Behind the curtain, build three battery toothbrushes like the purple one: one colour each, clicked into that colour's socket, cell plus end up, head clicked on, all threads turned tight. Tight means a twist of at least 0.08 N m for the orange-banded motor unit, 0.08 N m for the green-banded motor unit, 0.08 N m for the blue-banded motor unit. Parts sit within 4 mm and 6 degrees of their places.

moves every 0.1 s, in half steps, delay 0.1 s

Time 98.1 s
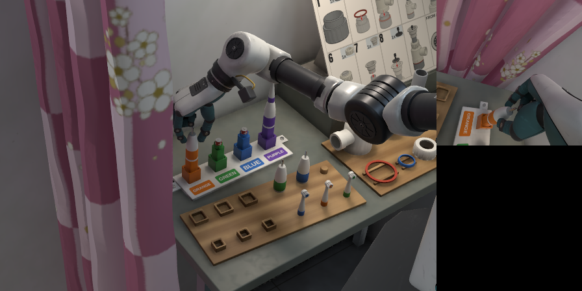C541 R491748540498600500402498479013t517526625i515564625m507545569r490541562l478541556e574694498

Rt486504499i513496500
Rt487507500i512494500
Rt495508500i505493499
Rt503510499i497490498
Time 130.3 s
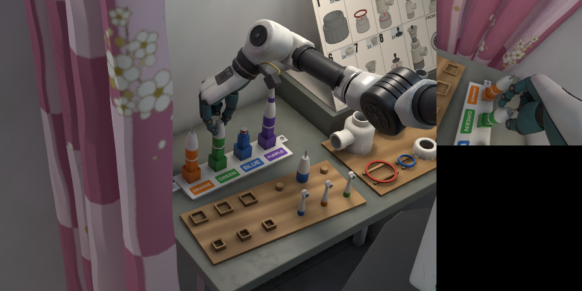C541 R505748550502600500402502479001t502534625i529555625m507545569r490541563l479540556e582692503

Rt511507499i494492497
Rt511507499
Rt511508498i495492496
Rt511509497i495491496
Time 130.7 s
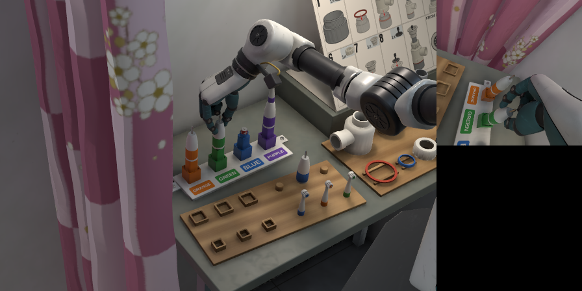C541 R505748550501600500402502479003t505533625i526556625m507545569r490541563l479540556e582692503

Rt512510497i495491496
Ri495490496
Rt511512496i495490495
Rt510514496i496489496
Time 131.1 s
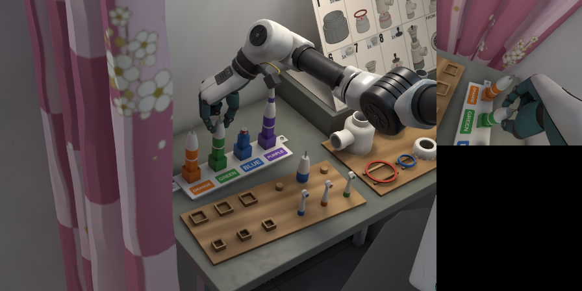C541 R505748550501600500402501479008t510529625i520559625m507545569r490541563l479540556e582692503

hold
Rt504500499i499502500
Rt502497499i499505500
Rt501496500i500505500
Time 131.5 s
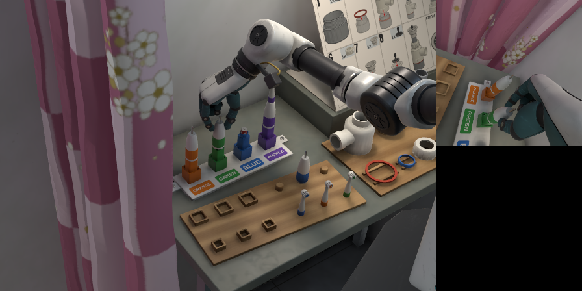C541 R505748550501600500402501479011t516528625i516562625m507545569r490541563l479540556e582692503

R501498496t496498500i504503500
Rt489501500i510499500
Rt485506500i513495500
Rt488507500i511493500
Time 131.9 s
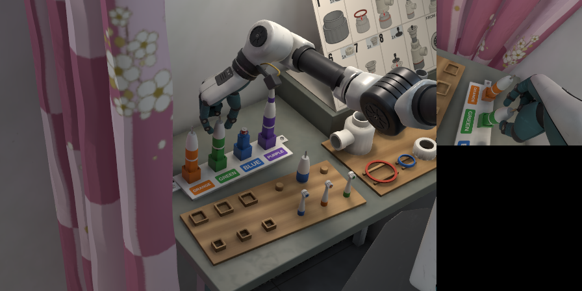C541 R505748550502600500402502479014t509526624i523564625m507545569r490541563l479540556e581693503

Rt497508500i504492499
Rt505511499i497489498
Rt510512498i493487496
Rt511508499i494491497
